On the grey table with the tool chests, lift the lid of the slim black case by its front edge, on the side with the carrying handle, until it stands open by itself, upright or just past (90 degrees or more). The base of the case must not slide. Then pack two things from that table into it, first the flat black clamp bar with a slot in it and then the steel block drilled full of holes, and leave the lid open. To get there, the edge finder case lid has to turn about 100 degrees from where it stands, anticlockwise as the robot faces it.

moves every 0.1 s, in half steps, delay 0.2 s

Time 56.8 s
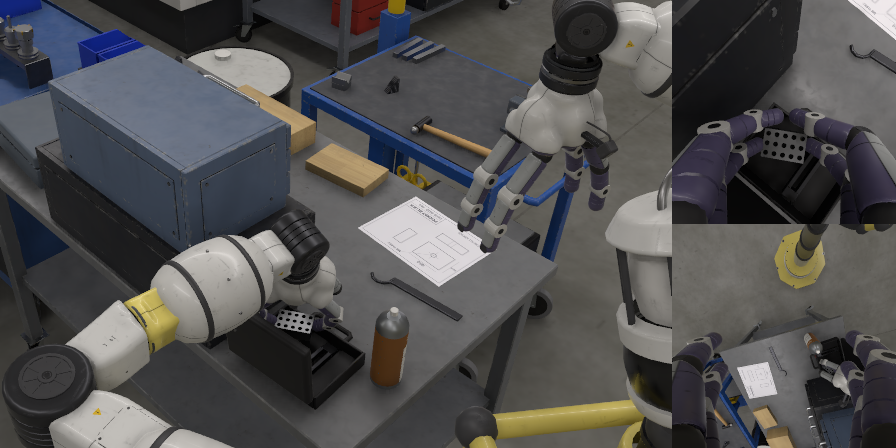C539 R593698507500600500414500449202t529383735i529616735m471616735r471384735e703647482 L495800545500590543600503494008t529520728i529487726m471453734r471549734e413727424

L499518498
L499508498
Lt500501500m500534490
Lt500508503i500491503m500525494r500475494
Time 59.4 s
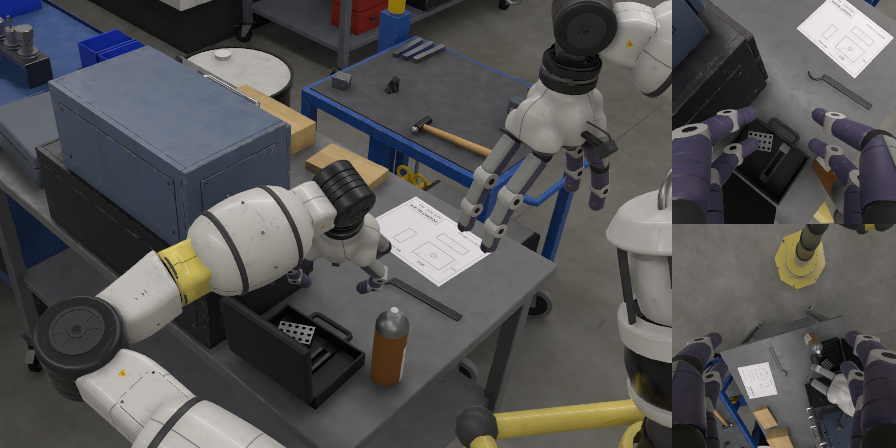C539 R593698507500600500414500449202t529383735i529616735m471616735r471384735e703647482 L516770547501590543600502493098t529562735i529439735m471438735r471561734e423714436

L516486506
L503496503
hold
hold
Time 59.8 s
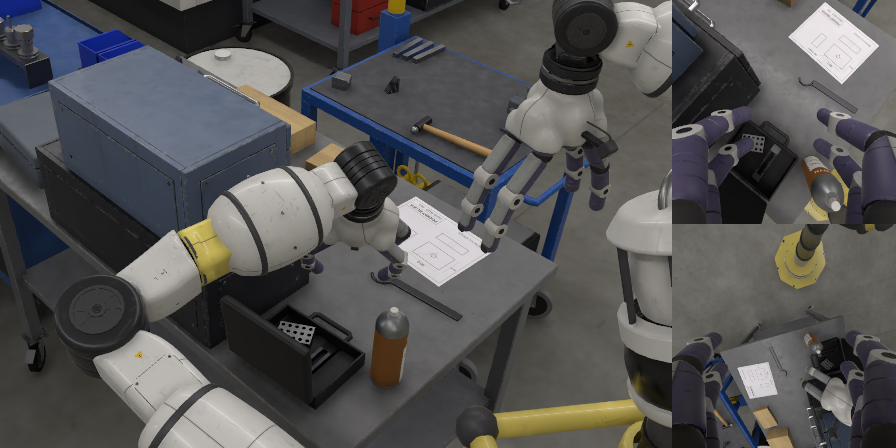C539 R593698507500600500414500449202t529383735i529616735m471616735r471384735e703647482 L522764549500590543600503493108t529567735i529433734m471433734r471567734e429709443

hold
hold
hold
hold
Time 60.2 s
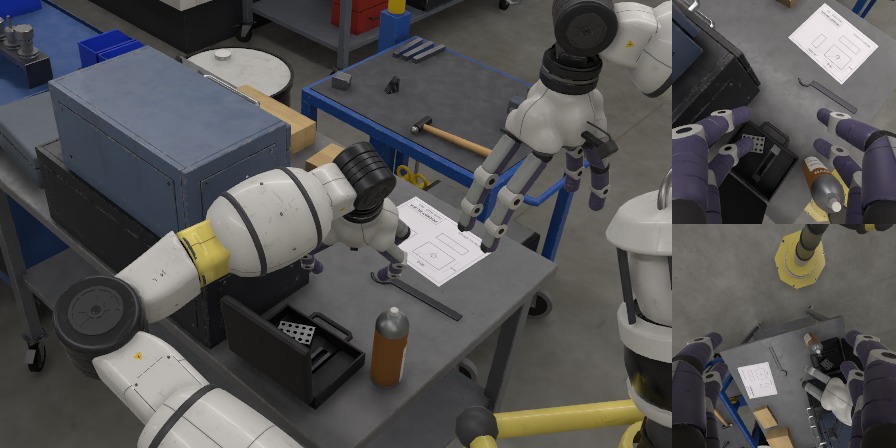C539 R593698507500600500414500449202t529383735i529616735m471616735r471384735e703647482 L522764549501590543600503493108t529567735i529433734m471433734r471567734e429709443

hold
hold
hold
hold
